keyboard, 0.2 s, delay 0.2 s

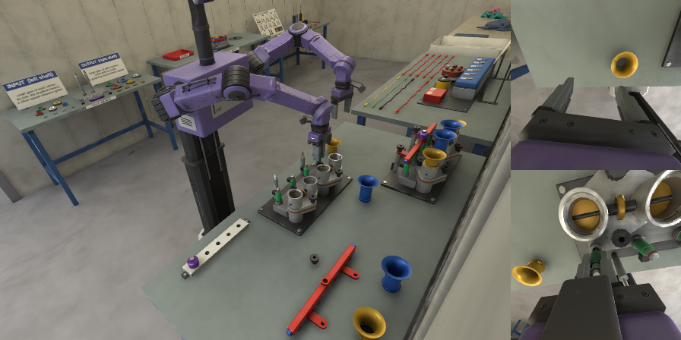R 195 677 992, 0 100 0, -67 0 -74, 20. L 337 612 1237, 0 100 0, -80 0 -60, 78. Base. Camera 781, -6 59 81, 100 10 0

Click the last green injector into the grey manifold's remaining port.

R> f4 x20
